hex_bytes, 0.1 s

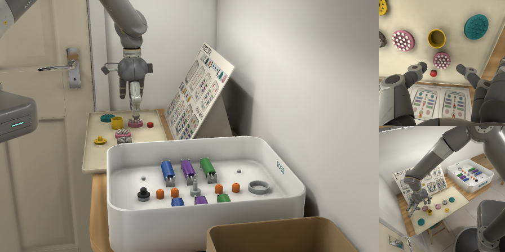R -185 473 1497, 0 100 0, -21 1 98, 68, tips 0 -46 176, 30 124 157, 0 44 178, -30 123 159. Base. Camera 539, 0 34 94, 100 0 0

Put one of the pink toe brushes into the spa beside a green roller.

8008008008008008008D7800800800800800800800800800800800800800800800
